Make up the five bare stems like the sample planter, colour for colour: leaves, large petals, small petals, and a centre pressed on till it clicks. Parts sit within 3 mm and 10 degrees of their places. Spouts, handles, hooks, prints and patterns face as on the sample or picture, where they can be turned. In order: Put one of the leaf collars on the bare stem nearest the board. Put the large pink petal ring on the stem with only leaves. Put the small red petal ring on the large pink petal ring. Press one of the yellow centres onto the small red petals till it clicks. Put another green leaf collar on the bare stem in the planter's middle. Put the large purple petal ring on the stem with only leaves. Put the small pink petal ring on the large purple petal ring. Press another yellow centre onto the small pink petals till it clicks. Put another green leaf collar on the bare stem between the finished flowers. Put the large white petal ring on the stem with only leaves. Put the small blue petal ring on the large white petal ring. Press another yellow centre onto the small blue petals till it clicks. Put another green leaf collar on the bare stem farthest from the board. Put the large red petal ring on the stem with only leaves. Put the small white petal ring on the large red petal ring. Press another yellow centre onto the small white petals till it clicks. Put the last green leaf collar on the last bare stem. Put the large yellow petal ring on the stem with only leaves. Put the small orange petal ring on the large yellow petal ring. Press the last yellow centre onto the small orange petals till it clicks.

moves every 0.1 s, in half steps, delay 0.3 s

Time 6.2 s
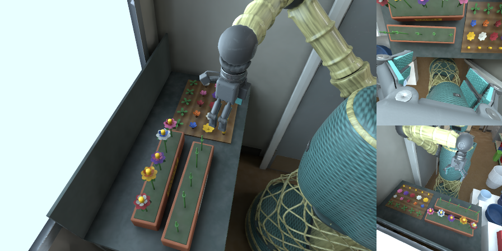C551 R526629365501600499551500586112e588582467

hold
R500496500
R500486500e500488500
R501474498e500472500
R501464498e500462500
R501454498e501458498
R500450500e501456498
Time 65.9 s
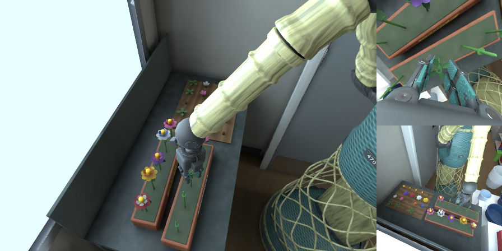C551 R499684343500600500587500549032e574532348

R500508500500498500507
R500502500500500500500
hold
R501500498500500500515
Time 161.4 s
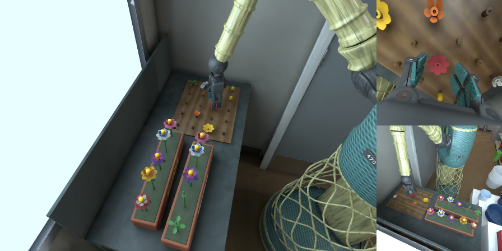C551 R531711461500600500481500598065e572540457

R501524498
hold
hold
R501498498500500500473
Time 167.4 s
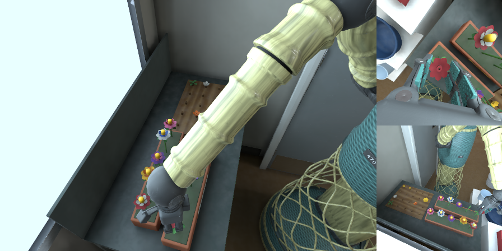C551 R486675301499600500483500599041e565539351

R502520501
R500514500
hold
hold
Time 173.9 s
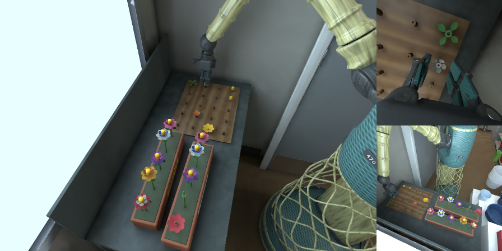C551 R522711505500600500526500596046e580551479

R499498497
hold
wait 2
R505510497
R508522496497498501500
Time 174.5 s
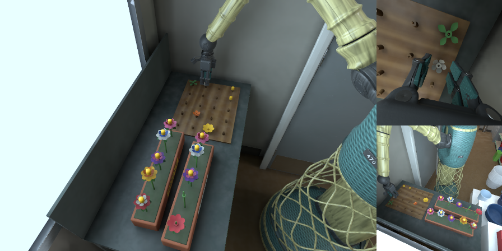C551 R522711505500600500526499596046e580551478

R505526497
R502520501
R501510498
hold
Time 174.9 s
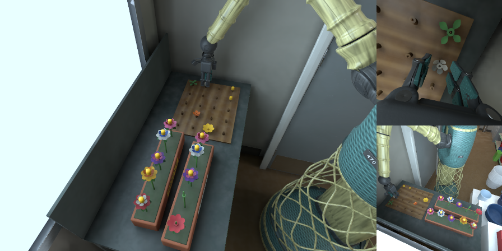C551 R522715504500600499526501597046e580553480

hold
R503496497500500500478
hold
hold
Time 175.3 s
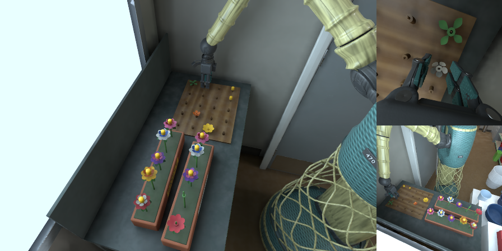C551 R522717504500600499526501597046e579554480

hold
hold
hold
hold
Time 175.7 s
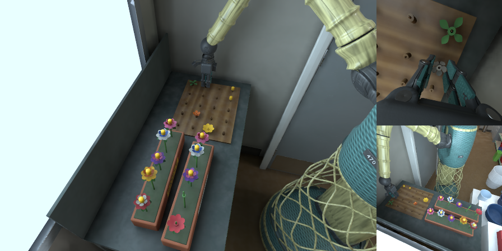C551 R523716504500600499526501597028e579554481

R500492500
R499480497
R498466480e509472484
R495452461e507460471
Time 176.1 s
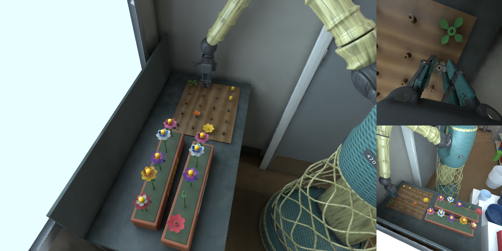C551 R523716504500600499526501597027e580554481

R490442438e500450454
R486438416e497446442
R484438403e496448438
R483440398e496454438
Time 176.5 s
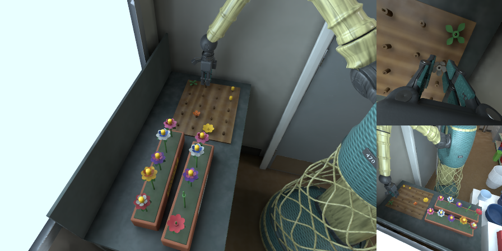C551 R521707497500600499526501597027e581545474

R483446398e497460442
R481452400500502500500e496464444
R482456402
R482458404498500499500
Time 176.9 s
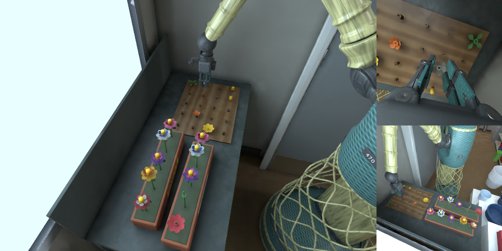C551 R518695478500600500526500597027e580536461

R481458400
R480456395
R483458394
R482462396
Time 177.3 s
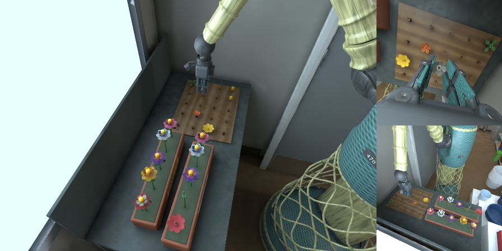C551 R513684454500600500526500596027e579525443

R482466396
R482468396
R481466392
R481468392
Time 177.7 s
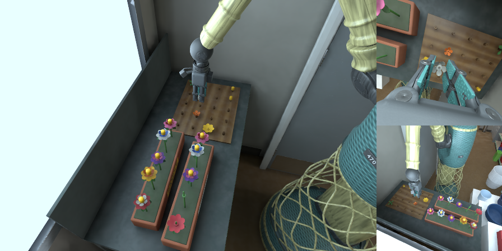C551 R509676430500600500526500597027e578519426

R481472393e503490442
R479472393
R479474393
R481476392
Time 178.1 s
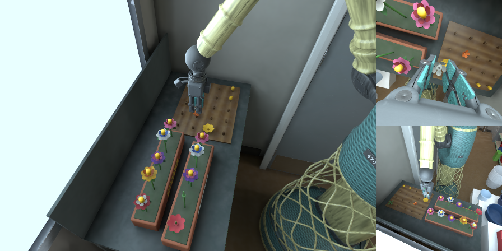C551 R505670410500600500526500597027e579516414

R482480390498502499500
R480480389
R479482391
R479484391
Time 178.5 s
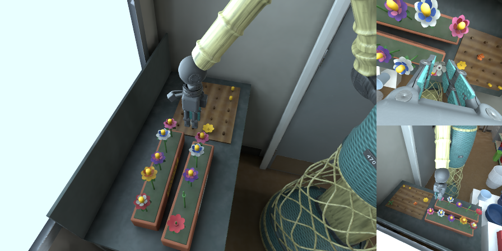C551 R501665386500600500526500596027e579515399

R481488392
R481492392
R482494390
R480496389
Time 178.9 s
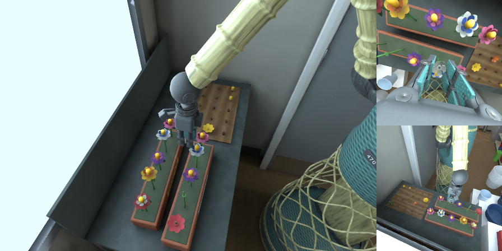C551 R496661362501600500527500596027e579517383

R479500391
R481506392e488528444
R483512398e485532447
R482514404
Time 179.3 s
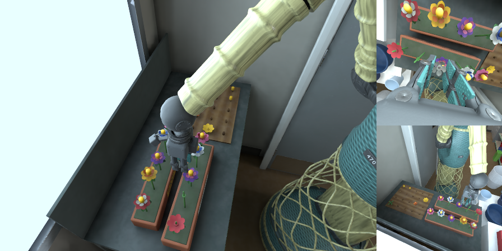C551 R491660337501600500527500596027e577521368

R484518417
R488522429
R492526445
R492530458
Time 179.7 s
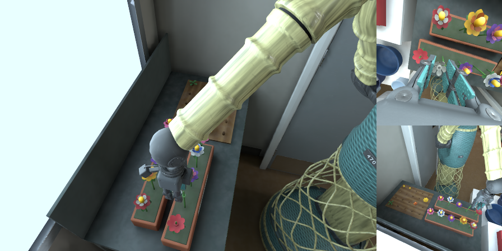C551 R487662315501600500527500596027e574528355

R494532473
R497530484499500502500e482518498
R500518494e487508508
hold
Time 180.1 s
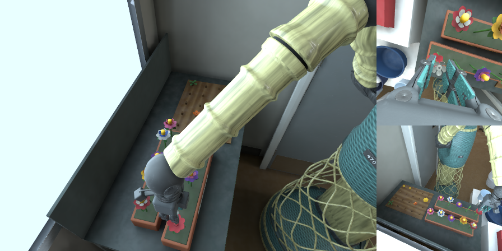C551 R485670304501600500527500596027e570537345

hold
hold
hold
R500500500
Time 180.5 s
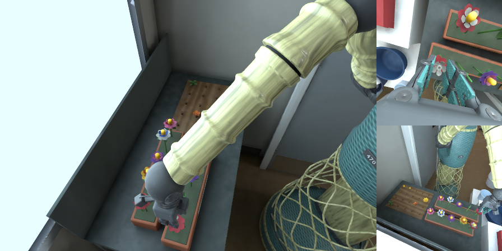C551 R485672303500600500527500596027e569538346

R500500500
hold
R499500502
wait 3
R505504497499500497500
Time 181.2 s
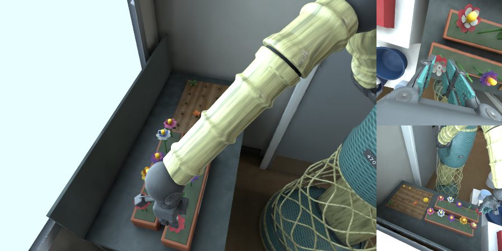C551 R485672303500600500527500596027e568538347

R510506495497500497500
R512510495497500497500
R511510497497500495500
R507514498
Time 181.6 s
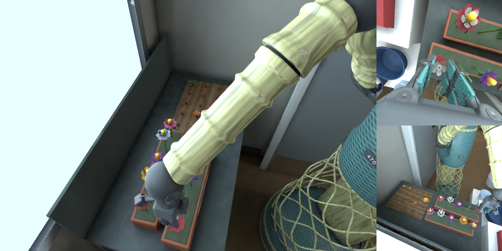C551 R486673303501600499527501596027e568538347

R503516499
R501520498
R501520498
R500514500
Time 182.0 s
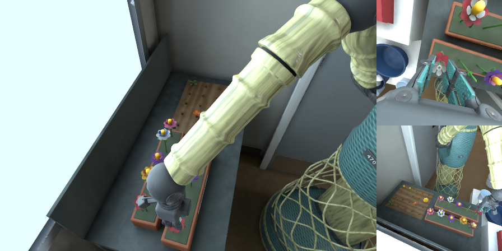C551 R487675302503600498527501596027e567539348

hold
hold
hold
R500506500
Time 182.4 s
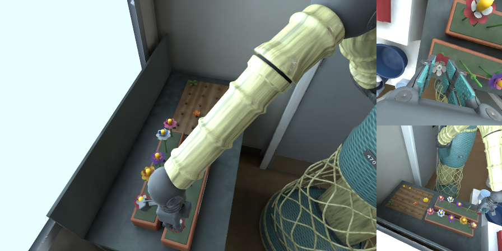C551 R488679302504600497527502596028e565541347

R500514500
R500514500
R500508500500500500510
R500504500
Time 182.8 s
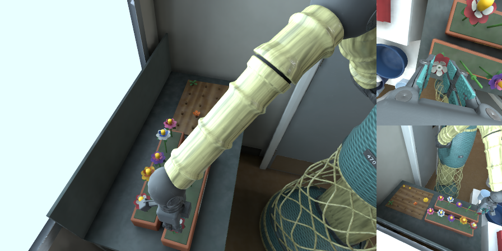C551 R488680302503600497527502596031e564542347

R500502500500500500513
hold
hold
R502498501
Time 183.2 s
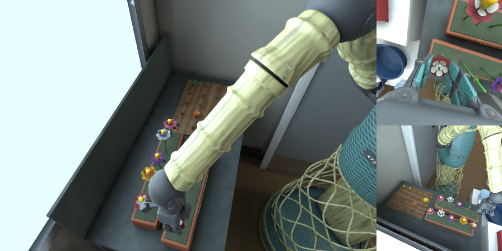C551 R487682302504600497527502596042e564543347

hold
hold
hold
R500484500
R501466503
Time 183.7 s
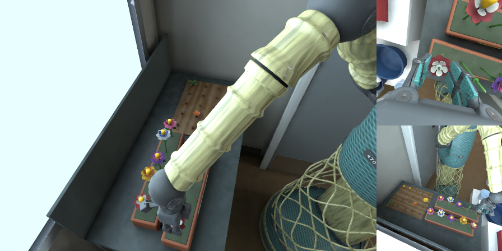C551 R488682302504600497527502596046e564543347

R506446514
R514434529500500500481
R521434553
R529444576
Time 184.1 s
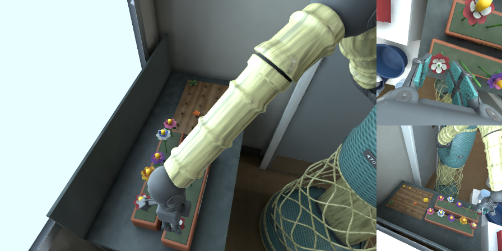C551 R488675303503600497527502596046e567538349

R535458590
R536470599
R539480602
R539488602502500501500
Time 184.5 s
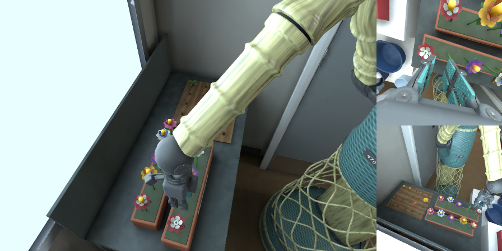C551 R493664316503600497527502596027e573529356

R539496602
R539502602
R539506604
R539508604
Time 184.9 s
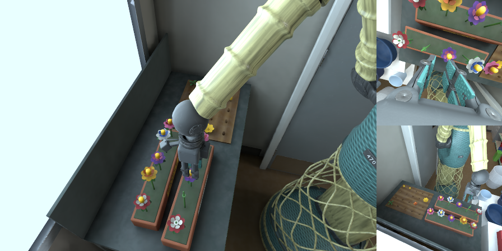C551 R502660338502600497527502596027e580518370

R539510604
R538512600e515486559
R538516600502500501500e513488559
R537518602e512490556
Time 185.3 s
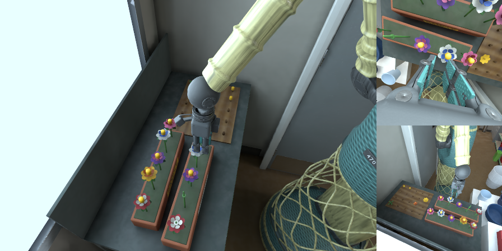C551 R510661361502600497527502596027e584512384

R537520602e511494554
R538522600e510498555
R538524600504500501500e508500555
R536526599
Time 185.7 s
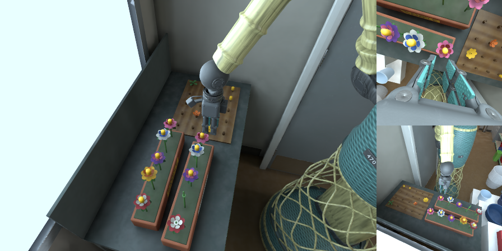C551 R519665383502600497527502596027e587509399

R538528600
R539528598
R537530597
R536534599
